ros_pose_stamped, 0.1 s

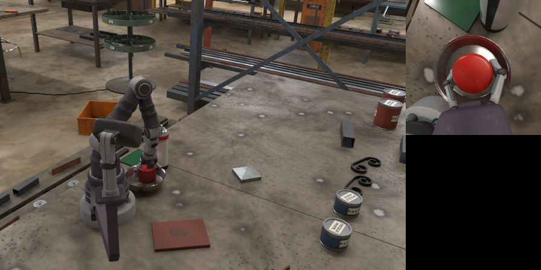R 143 145 41, -2 42 -91, 100 5 0, 65. Camera -21 -1085 813, 25 86 -44, 97 -26 5
pose: {position: {x: 0.1428, y: 0.1448, z: 0.0412}, orientation: {x: -0.672, y: -0.708, z: -0.149, w: 0.157}}
gripper: {position: 0.0650}

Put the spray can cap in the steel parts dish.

pose: {position: {x: 0.1432, y: 0.1448, z: 0.0368}, orientation: {x: -0.673, y: -0.708, z: -0.149, w: 0.156}}
gripper: {position: 0.0791}
